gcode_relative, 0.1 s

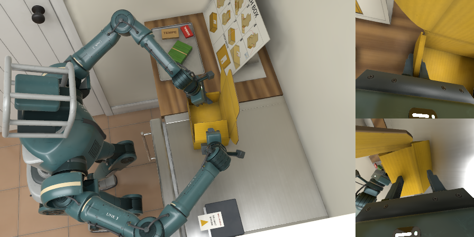R 550 -88 93, 9 64 -76, -5 -76 -65, 60. L 591 118 22, 52 -3 -85, -6 -100 0, 9. Base. Camera 373 -557 1262, 5 44 -89, 98 -18 -3

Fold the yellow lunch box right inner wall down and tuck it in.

T1 G91 G1 X2.3 Y4.0 Z-3.7 A-3.2 B-1.3 C-1.0 S60.2
T2 G91 G1 X0.0 Y0.0 Z0.0 A0.0 B0.0 C0.0 S7.9
